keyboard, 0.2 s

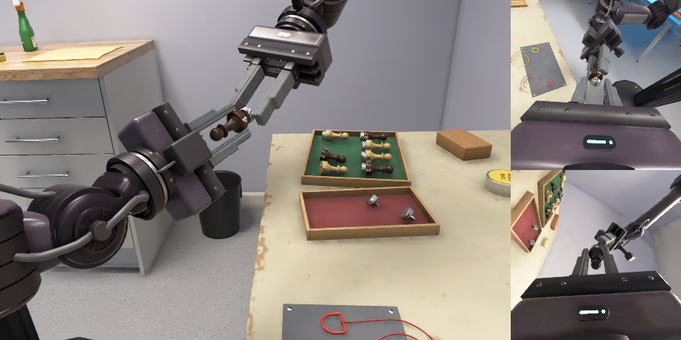R -37 158 462, 61 -13 78, -49 -84 24, 26. L -15 149 490, -52 56 -65, -81 -8 57, 31. Camera 350, -2 43 90, 100 5 0

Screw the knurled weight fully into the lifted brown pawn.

R> d1 k15 e3 l19 x26 L> d2 f1 w2 i7 q12 j20
